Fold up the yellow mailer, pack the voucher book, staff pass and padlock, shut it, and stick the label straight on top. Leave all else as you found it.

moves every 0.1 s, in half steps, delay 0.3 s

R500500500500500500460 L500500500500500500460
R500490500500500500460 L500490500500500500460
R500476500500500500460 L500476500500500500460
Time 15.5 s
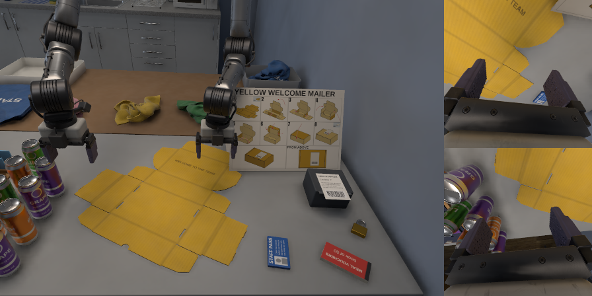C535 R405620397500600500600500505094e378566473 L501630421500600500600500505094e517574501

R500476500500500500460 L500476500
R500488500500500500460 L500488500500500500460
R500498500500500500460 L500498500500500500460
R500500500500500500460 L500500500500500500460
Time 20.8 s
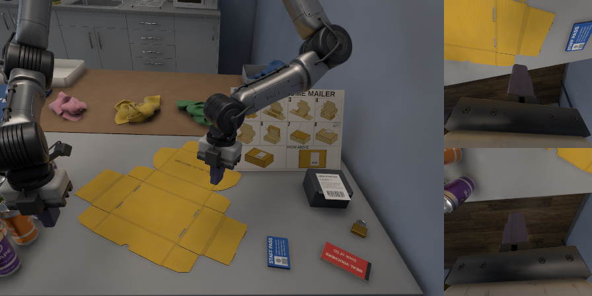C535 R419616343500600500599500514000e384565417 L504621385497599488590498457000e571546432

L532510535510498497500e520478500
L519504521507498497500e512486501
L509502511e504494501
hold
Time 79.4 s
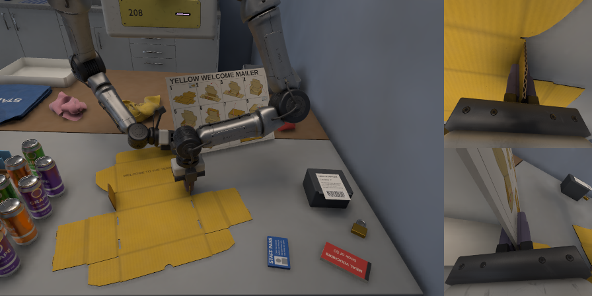C535 R475648470595515526530448420004e379594501 L480660415500600503594499535002e554594441

hold
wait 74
R503514534509510494500 L512512462
R506514533507514493500 L511512461493490500500
hold
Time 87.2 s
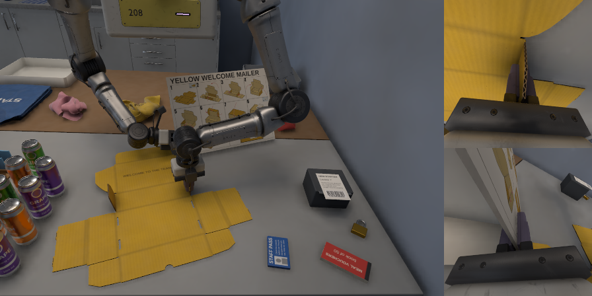C535 R475648470595516526530448420003e379594501 L480660415500600503594499535002e554594441

hold
hold
L511512461492488501500
hold
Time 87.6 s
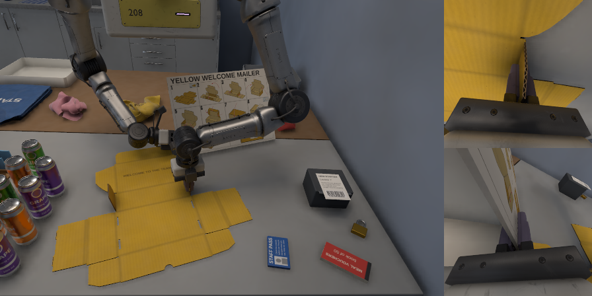C535 R475648470596515523528448419004e380594502 L480660415501600503594498535002e554594441

hold
hold
hold
hold
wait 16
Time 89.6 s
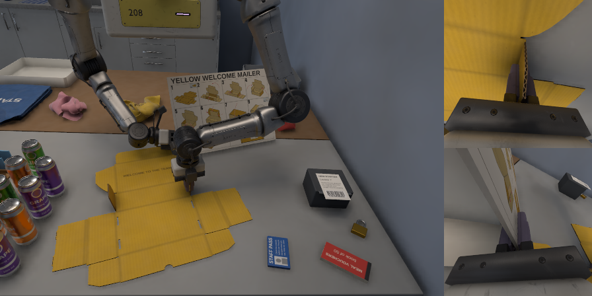C535 R475648470596515523527448419004e380594502 L480660415500600503594499535002e554594441

hold
hold
hold
hold
R503514534508508496500
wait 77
R503514534506510495500 L512512462
R506514533506514495500 L512512459493488500500
hold
hold
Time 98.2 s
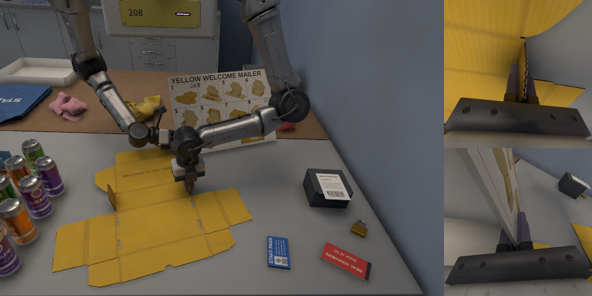C535 R475648470596515523527448419004e380594503 L480660415500600503593499535002e554594441

hold
hold
hold
hold
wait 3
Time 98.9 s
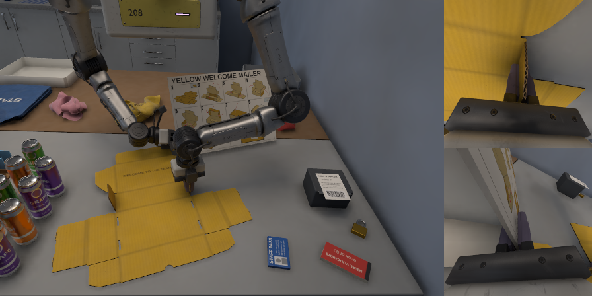C535 R475648470597514521525448419005e380593503 L480660415500600503593499536002e554594441

hold
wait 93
R503514534508512496500
L512512459
R504514535 L512512459493486500500
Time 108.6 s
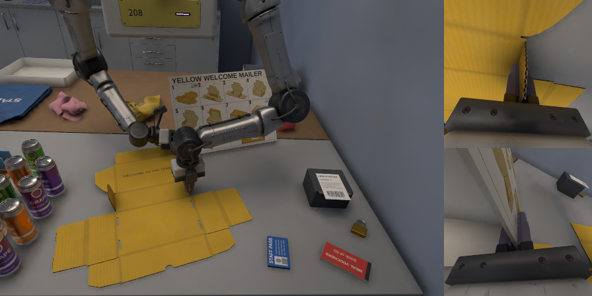C535 R475648470597515521525448418004e381593504 L480660415500600503593499536002e554594441

hold
hold
hold
hold
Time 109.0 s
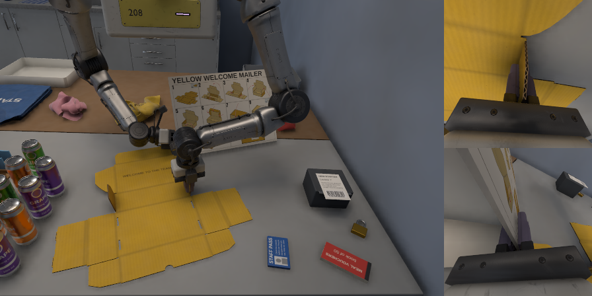C535 R475648470597514520524448418005e381593504 L480660414500600503593499536003e554594441

hold
hold
hold
hold
hold
hold
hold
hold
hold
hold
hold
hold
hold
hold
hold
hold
R503514534505510496500
hold
hold
hold
R503514534507510497500
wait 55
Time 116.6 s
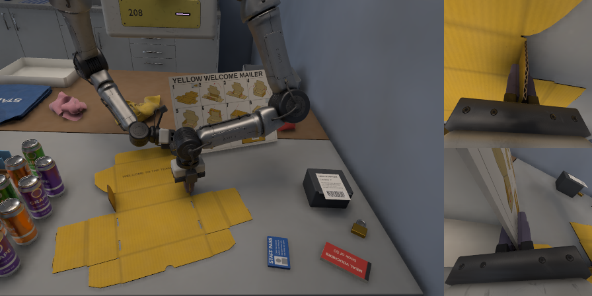C535 R475648470597514519524448418005e381593504 L480660414500600503593499536002e554594441

hold
hold
hold
hold
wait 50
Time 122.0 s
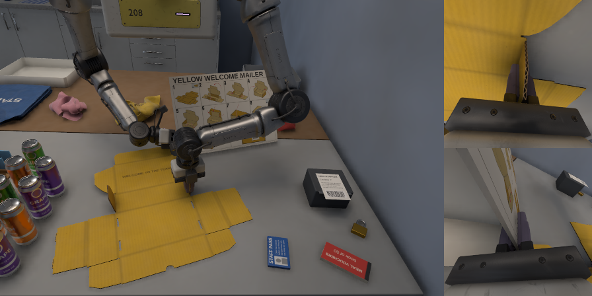C535 R476648470597515519524448418004e381593505 L480660414500600503593499537002e554594441

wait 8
R503512534506510495500 L512510462
R503512534506512495500 L514510460
hold
hold
R503512534505510496500
hold
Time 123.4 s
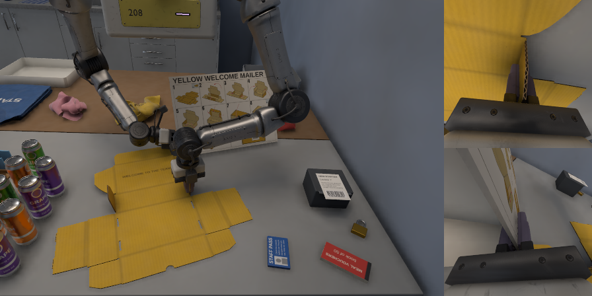C535 R476648470597514518523448417005e381593505 L480660414500600503593499537003e554594441

hold
hold
hold
L512510462
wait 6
R503512534
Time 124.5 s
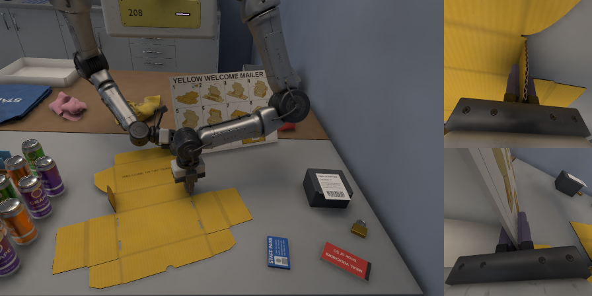C535 R476648470597514518523448417005e381593505 L480660414500600503593499537002e554594441

hold
hold
hold
hold
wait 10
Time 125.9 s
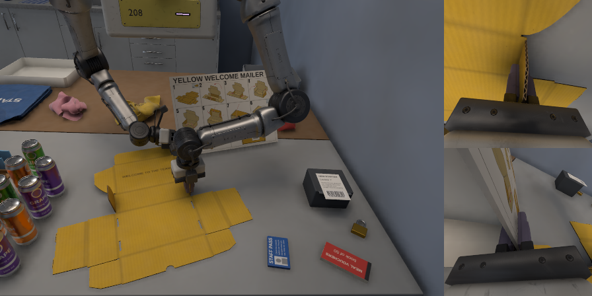C535 R476648470597514518523448417005e381593505 L480660414500600503593499537002e554594441

hold
hold
hold
hold
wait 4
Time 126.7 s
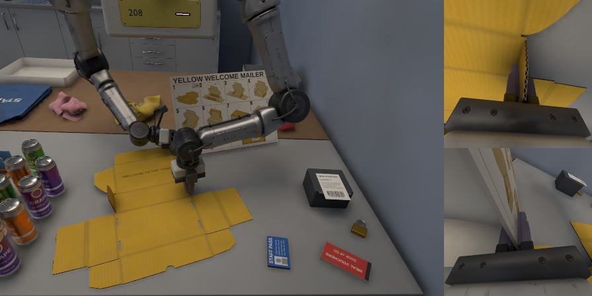C535 R476648470597514518523449417005e381593505 L480660414500600503593499537002e554594441

hold
hold
hold
hold
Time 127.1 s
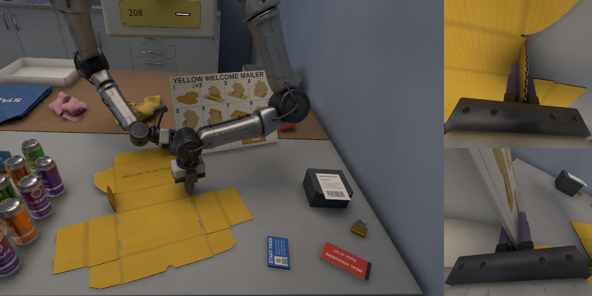C535 R476648470597514518523449417005e381593505 L480660414500600503593499537002e554594441

hold
hold
hold
hold
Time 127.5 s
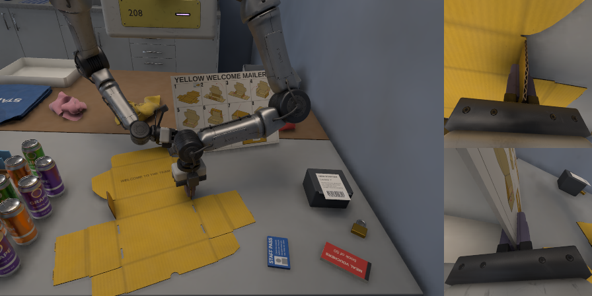C535 R476649474598514517522450416003e381592506 L481660409500600499591500541002e554594440

hold
R499504504501504496500 L504508498
R500504507501506496500 L503508495
hold
L502508497
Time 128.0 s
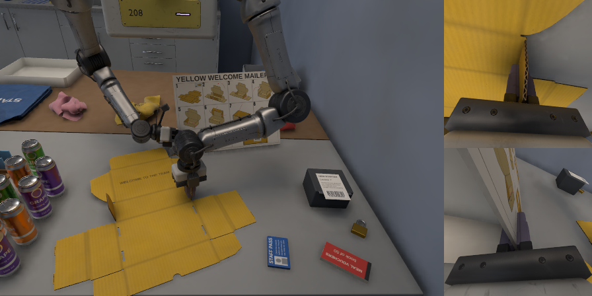C535 R476649474598515515520450416003e382591508 L481660409500600499591500541002e554594440

hold
hold
hold
hold
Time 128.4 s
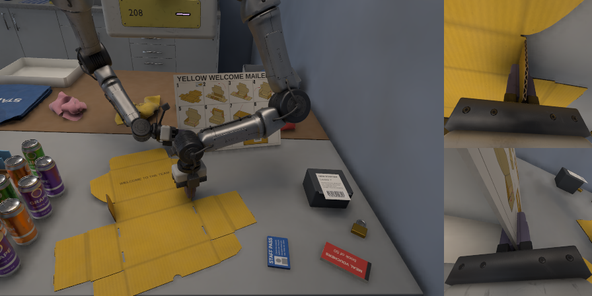C535 R476649475598515513519450415003e383590510 L481660408500600499591500541002e554594440

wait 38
R500502490501512496500 L500504503
R504500481501526496500 L499500504
R511500474501534496500
R522500476501532496500
R538500485501520496500 L502500501502500501500
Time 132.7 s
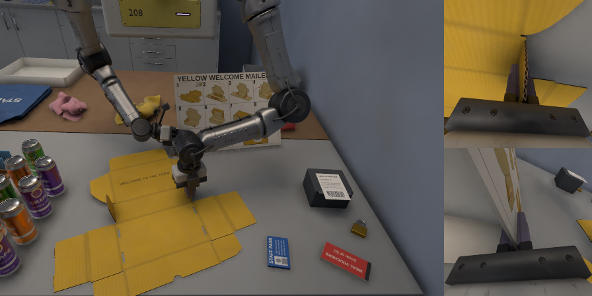C535 R476649474599515508514450415003e385588512 L481660408500600499591500541002e554594440

R553500494
R569500500
R575500505501498496500
R579500507499498494500 L509500504502502501500
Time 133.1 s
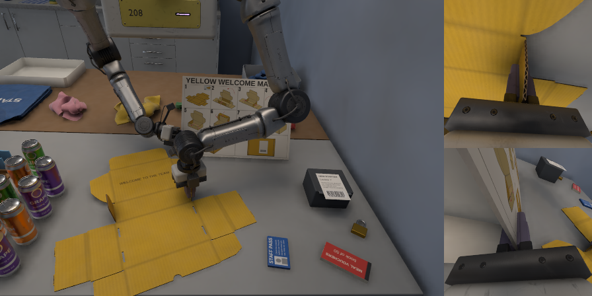C535 R481649471598514489498450413003e394586516 L481660408500600499591500542002e554594440

R580500508 L519500511502504501500e520490500
R581500507501498496500e546518474 L533500519500508500500
R576500507e530524465 L543500523500510500500
R546500504e514520470 L544502524503510500500
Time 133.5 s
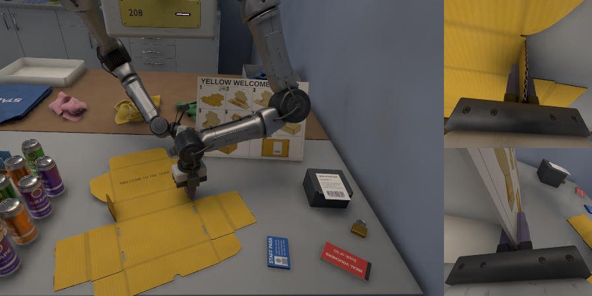C535 R495649471598514490498450413003e402588515 L482660409500600499591500541002e555594440

Re506510485 L541502525503510500518
R500500500 L526502516
hold
L500500500
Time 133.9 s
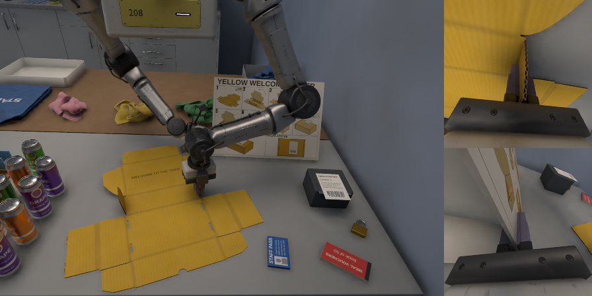C535 R509649473598515490499450413003e408591510 L489660413500600499594500535002e562591442

hold
L500500500500500500500
hold
hold
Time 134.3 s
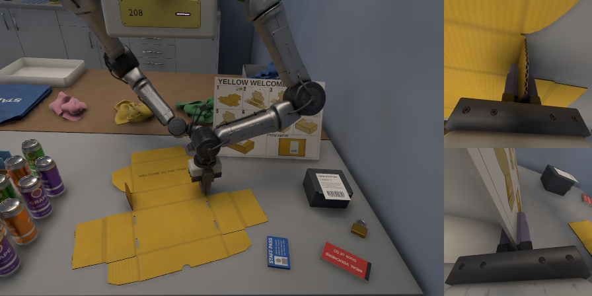C535 R509649473599514491499450413003e408592509 L493660415500600500595500532010e565589443

L500496500
L501472498
L500444500
L500424510
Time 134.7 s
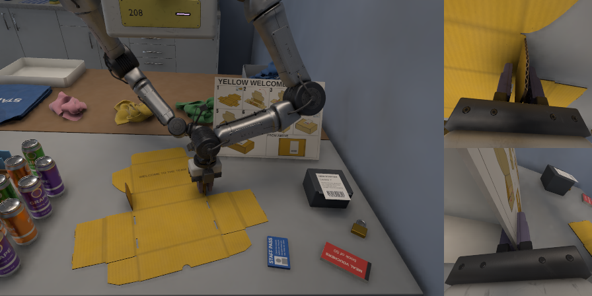C535 R509649473599514491499450413003e408592509 L493660415500600500595500532020e565589443

R502500497 L503420512
R520500485499498494500 L525428479
R544500470499496494500e517530453 L552440434e539454469
R560500454499494494500e519538432 L574448410
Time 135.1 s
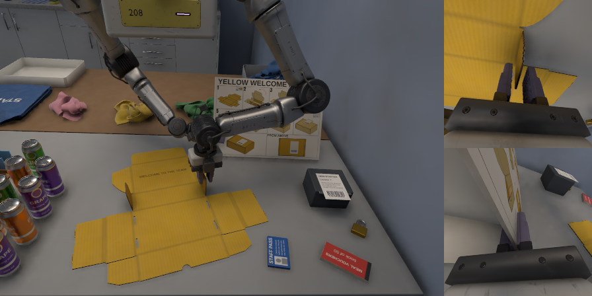C535 R509649473599514491499450413003e408592509 L493648416500600500595500532020e568587443

R557500447499494494500e519540425 L573452415
R545500451499494494500e523532430 L545470451
R536500450501492496500e524526436 L517490483
R529500442499490494500e524522436
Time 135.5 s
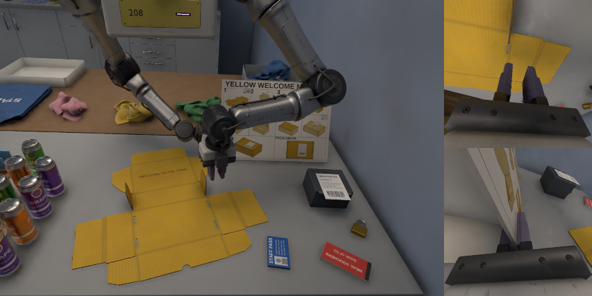C535 R519649465599515494502450413003e411598498 L505635402500600500595500532020e578577438

R523500440501492496500
R513500458
R503500482501498496500
R498500499
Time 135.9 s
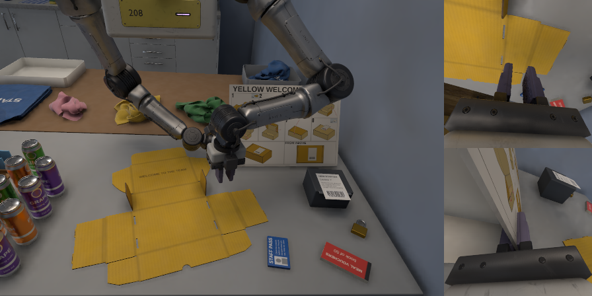C535 R525649456599515499506450414003e414602488 L507634400500600500595500532020e579575437

hold
hold
hold
hold
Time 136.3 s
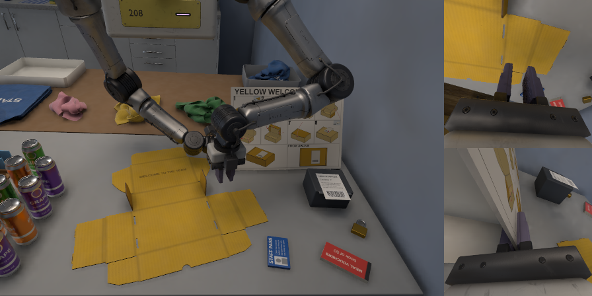C535 R526649453599515500507450414003e415603483 L507634399500600500595500532020e579575437

L498500499
hold
hold
hold
R497500500501498496521
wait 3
R500498500501500496500
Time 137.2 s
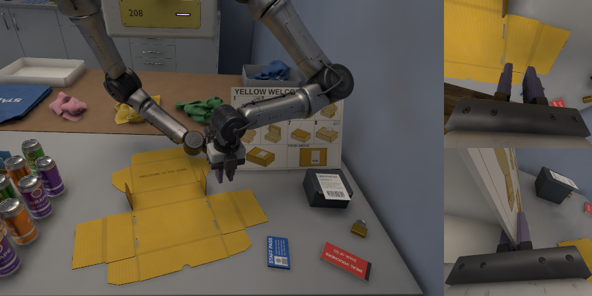C535 R526649453599515500508450414003e415604483 L507634399500600500595500532020e579575437

hold
hold
hold
R488498499
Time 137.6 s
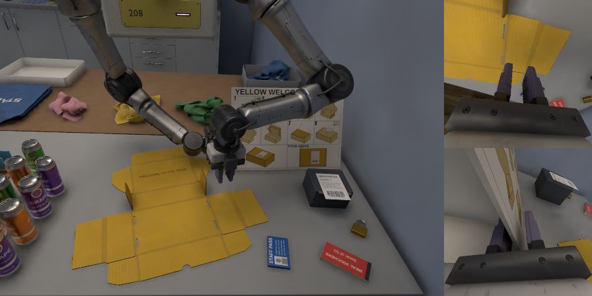C535 R526649453599513500507450414024e416603483 L507634399500600500595500532020e579575437

R468496500
R437490499
R407478500
R391468488495496504476 L508518481500500500480
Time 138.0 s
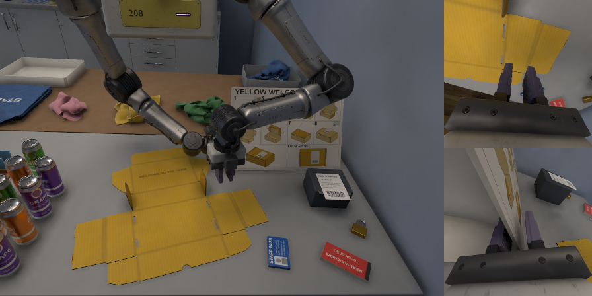C535 R524648452599512500507450414024e413604484 L507634399500600500595500532020e579575437

R390464468489488512500 L524550446
R396464443482480522500 L539574415
R399466425476474527500 L544582404
R398466419473470530500 L547582406
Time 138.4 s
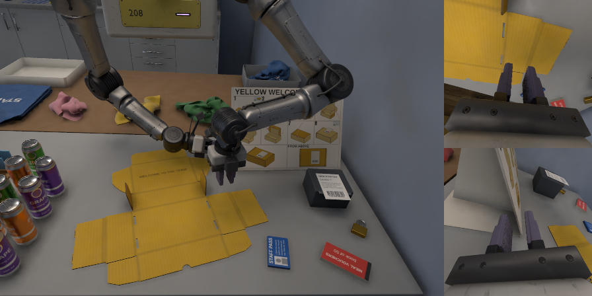C535 R503643450599516504512448416024e391604484 L509638395500600500595500532020e578575436

R398468419475470531500 L545584409
R397468417475470531500e427482416 L536564430
R397470414474470533500e431478411 L518532461
R402474413472470532500
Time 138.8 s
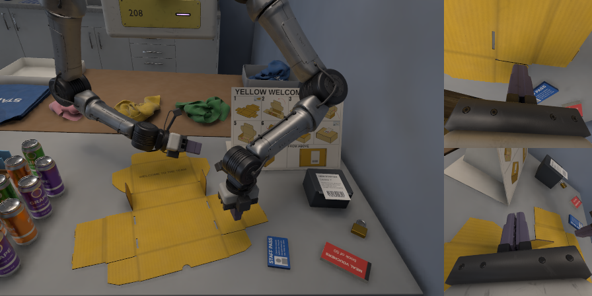C535 R485637437592535516535440428000e375604471 L518653378500600500595500532000e573577432

R411482407473470530500
R420490399474468533500
R429500390470464538500
R436510383465462542500
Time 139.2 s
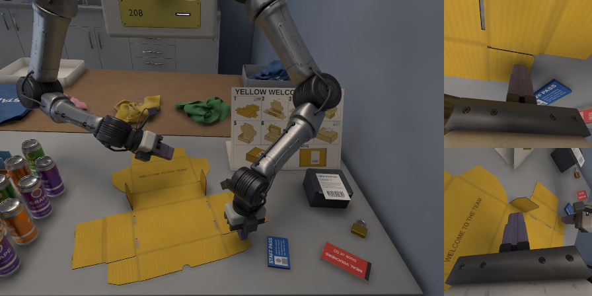C535 R464631419577559524562440450000e360600453 L521659371500600500595500532000e568579428

R445518377465462542500
R451522372467462543500
R456526365467460543500
R457526364464460543500
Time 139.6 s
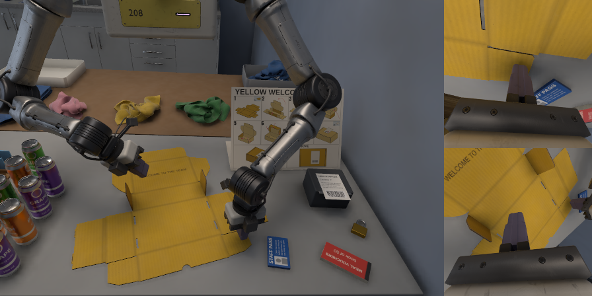C535 R448632394548584524588455485000e356592425 L521659371500600500595500532000e568579428

R456526365464462543500
R462536374469466537500
R470554387477474528500
R481578403486484517500
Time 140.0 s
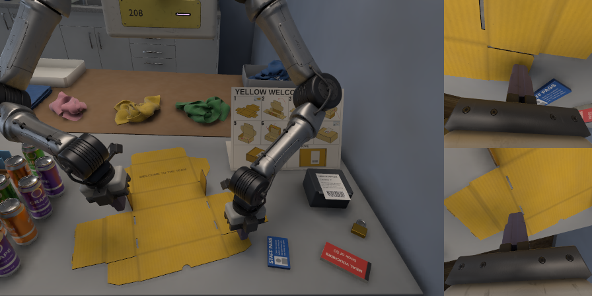C535 R441637369519597513597479515000e362587410 L521659371500600500595500532000e568579428

R491600420493494507500
R497590446
R500550476
hold
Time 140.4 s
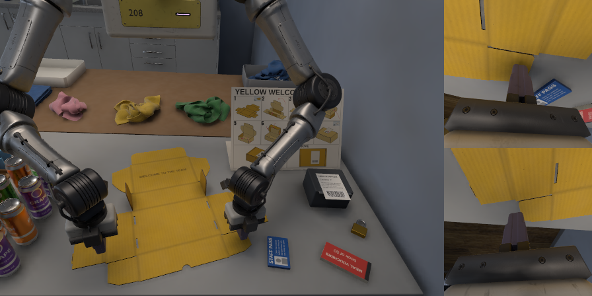C535 R435649347500600501595500532000e372583398 L521659371500600500595500532000e568579428

hold
hold
R502502501500500500500
R500504500 L500504500
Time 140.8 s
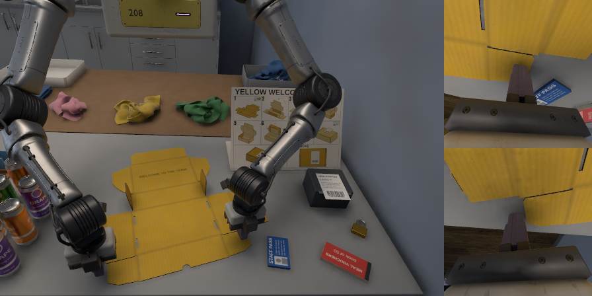C535 R434658342500600500595500532000e380585396 L521659371500600500595500532000e568579428

R500518500 L498516499
R500534500 L498528499
R502536501 L498530499
R505526503 L499524502e489504495
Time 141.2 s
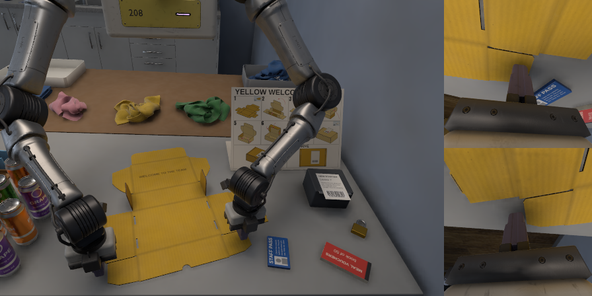C535 R434660341500600500595500532000e381585396 L521661371500600500595500532000e568579428

R514512505
R518504506
R520504507 L499510502
R520502507
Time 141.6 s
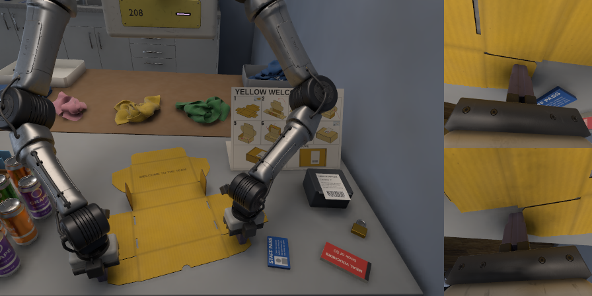C535 R435665342500600500595500532000e384586397 L521664371500600500595500532000e566581428

R518494506
R520484507
R521472508
R523462509e486492492
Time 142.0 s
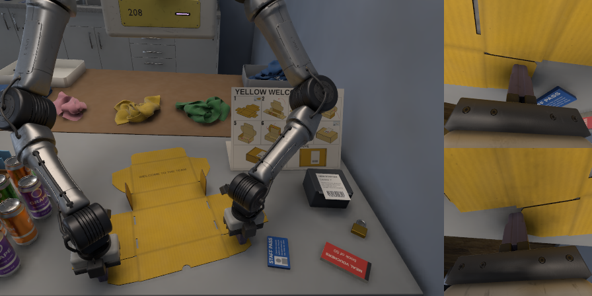C535 R435665342498600500595502531000e385586397 L521664371500600500595500532000e566580427

R529456511e489490492
R538454515e496492492
R550458519
R560470523
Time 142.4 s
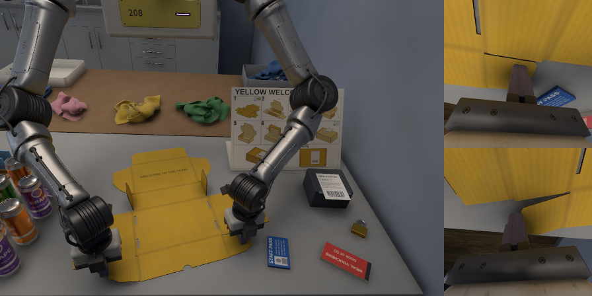C535 R437658342498600499595502532000e382585396 L521664371501600500595499532000e566580427

R570486526
R573502528
R564512524
R558526522
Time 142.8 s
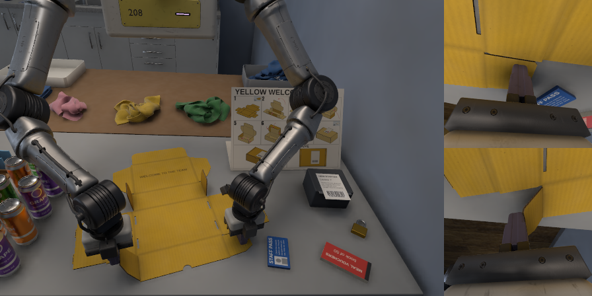C535 R446651345499600500595501532000e383584395 L521664371501600500595499532000e566580427

R548542519
R535550513 L496508502
R519548508 L502498504
R509536504 L514488508
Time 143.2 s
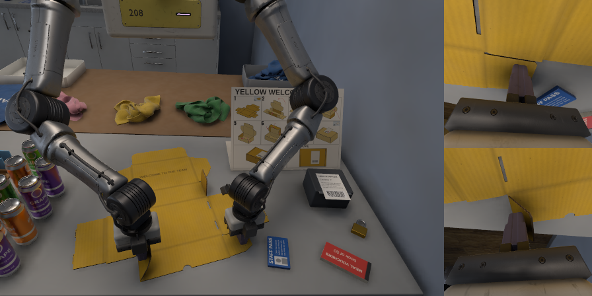C535 R460654350500600500595500532000e394586395 L521664371500600500595500532000e566580427

R503524502 L538490515
R504516501 L556498518
R502514501 L546504515
hold
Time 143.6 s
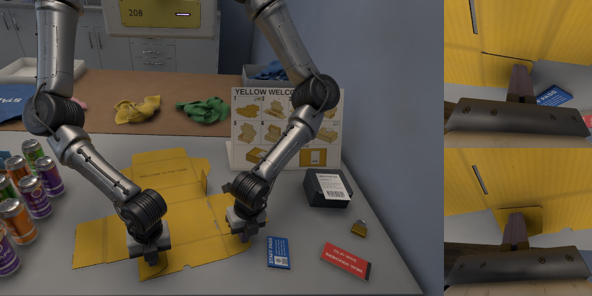C535 R463663351500600500595500532000e402588397 L524663372500600500595500532000e569579429

hold
hold
hold
hold
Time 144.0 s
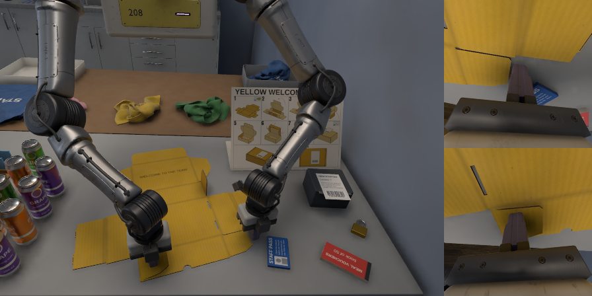C535 R463663351500600500595500532000e403588397 L530663374500600500595500532000e572578432

L503498502
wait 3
L500510500
L497516498
L486514495
L482504494
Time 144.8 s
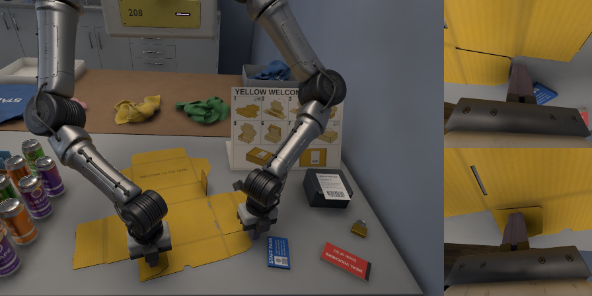C535 R463663351500600500595500532000e403588397 L530663374500600500595500532000e573578432

L483502496
L485500497
L485492497
L483484496
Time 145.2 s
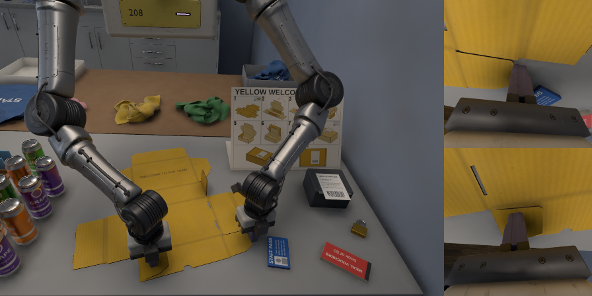C535 R464663351500600500595500532000e403588397 L529665373501600500595499532000e571579431

L482470494
L477462494
L470454491
L461454489e502486484
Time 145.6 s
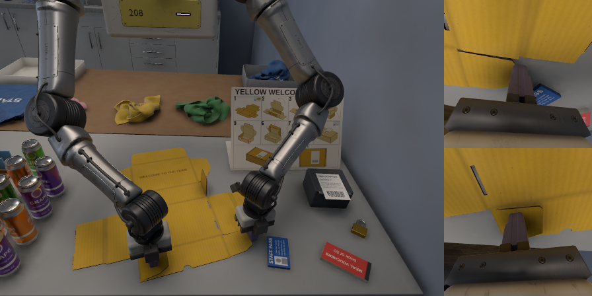C535 R463663351500600500595500532000e402588397 L529664373501600501595499533000e571579431

L449458486
L440468481
L429486479
L425502478
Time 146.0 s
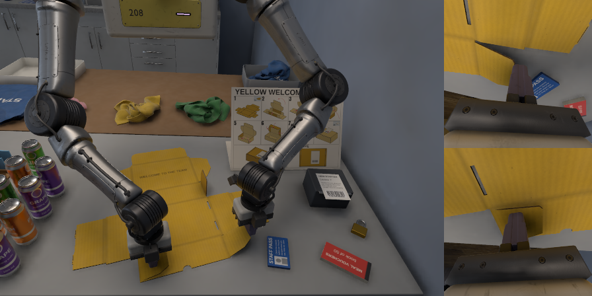C535 R463663351500600500595500532000e403588397 L525654372502600500595498533000e572575428

L435512481
L442524481
L452542485
R498508503 L463552490
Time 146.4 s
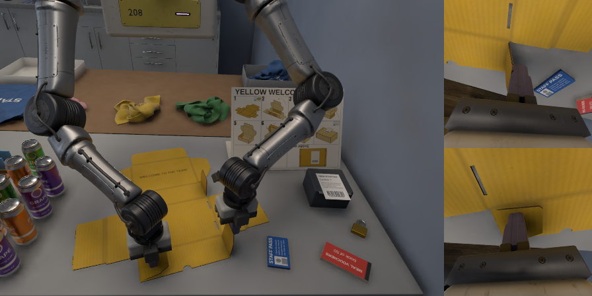C535 R463663351500600500595500532000e403588397 L513651368500600500595500532000e566577424

R487478501 L479548495
R471442496 L490536497
R451410492e420482482 L496520499
R445406498500496500539 L500504500
